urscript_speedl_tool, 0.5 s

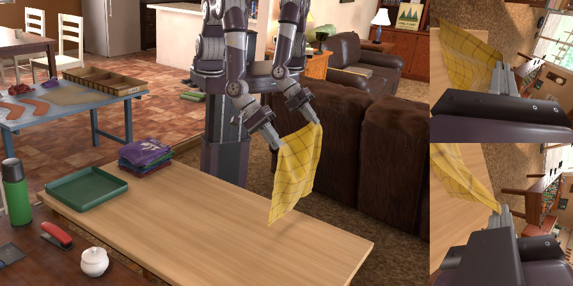R 223 528 1207, 60 67 -45, 52 -75 -42, 5. L 393 522 1418, 58 67 -46, 53 -74 -42, 2. Base. Camera 1711, 2 40 91, 100 -5 0

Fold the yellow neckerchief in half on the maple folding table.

speedl(in_tool([0.000, 0.000, 0.000, 0.00, 0.00, 0.00]), a=5) # right
rq_move(255) # right
speedl(in_tool([0.000, 0.000, 0.000, 0.00, 0.00, 0.00]), a=5) # left
rq_move(255) # left
set_base([0.000, 0.000, -0.002])
